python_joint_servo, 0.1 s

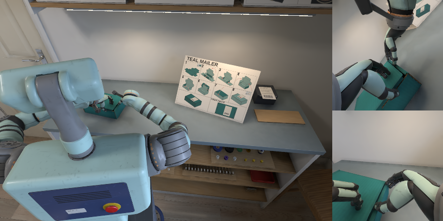R joints 46 21 -38 93 35 -78 119, 587 -11 77, 26 62 -74, 90 -43 -5, 51, tips 14 7 104, 18 70 105, 3 71 105. L joints 61 47 -60 105 55 -61 61, 538 62 80, 17 -11 -98, -83 52 -20, 42, tips 13 -14 105, 18 -68 105, 3 -68 106. Torso joints 275. Base. Camera -270 -193 820, 70 -7 -71, -11 -99 -1
right.servo_j([0.808, 0.370, -0.667, 1.631, 0.618, -1.364, 2.069])
right.gripper.move(0.051)
right.move_thumb(0.014, 0.007, 0.104)
right.move_index(0.018, 0.070, 0.105)
right.move_middle(0.003, 0.071, 0.105)
left.servo_j([1.058, 0.812, -1.051, 1.829, 0.965, -1.070, 1.065])
left.gripper.move(0.042)
left.move_thumb(0.013, -0.014, 0.105)
left.move_index(0.018, -0.068, 0.105)
left.move_middle(0.003, -0.068, 0.106)
torso.move(0.275)
base.move(0.000, 0.000, 0.000)

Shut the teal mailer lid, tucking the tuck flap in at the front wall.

right.servo_j([0.805, 0.366, -0.676, 1.617, 0.607, -1.351, 2.064])
right.gripper.move(0.054)
right.move_thumb(0.004, 0.005, 0.104)
right.move_index(0.016, 0.072, 0.105)
left.servo_j([1.063, 0.810, -1.066, 1.809, 0.994, -1.057, 1.029])
left.move_thumb(0.013, -0.011, 0.104)
left.move_index(0.018, -0.067, 0.105)
left.move_middle(0.003, -0.065, 0.105)
